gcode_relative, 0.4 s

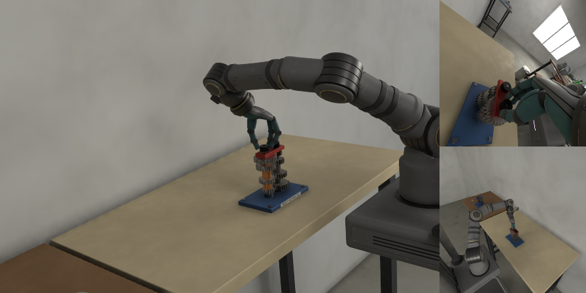R 449 107 159, 1 1 -100, -48 -88 -1, 22, tips 14 22 105, 21 57 106, 5 57 106. Base. Camera -443 1202 624, 66 -69 -31, -74 -66 -11

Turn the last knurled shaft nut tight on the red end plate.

G91 G1 X0.1 Y0.3 Z4.6 A0.1 B0.1 C47.4 S32.2
M100 (thumb) -0.5 -2.4 0.0
M100 (index) -0.4 4.8 -0.9
M100 (middle) 0.0 2.6 0.0
